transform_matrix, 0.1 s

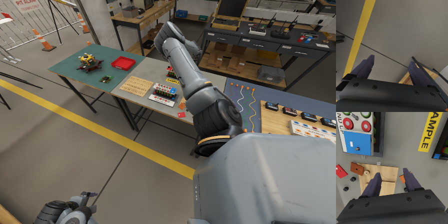R 87 -775 99, 0 -1 -100, -3 -100 1, 60. L 534 30 20, 0 0 -100, 0 100 0, 94. Base. Head -85 55. Camera 166 -72 715, 5 -57 -82, -100 -8 0
right matrix: 1.000 -0.027 -0.003 0.087 -0.027 -1.000 -0.005 -0.775 -0.003 0.005 -1.000 0.099; gripper: 0.060
left matrix: -1.000 0.000 0.000 0.534 0.000 1.000 -0.001 0.030 0.000 -0.001 -1.000 0.020; gripper: 0.094
base: 0.000 0.000 0.000
head: -1.490 0.964

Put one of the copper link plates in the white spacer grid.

right matrix: 0.994 0.111 0.002 0.047 0.111 -0.994 -0.004 -0.801 0.001 0.004 -1.000 0.074
left matrix: -1.000 0.000 0.000 0.533 0.000 1.000 0.000 0.030 0.000 0.000 -1.000 0.020
head: -1.488 0.964
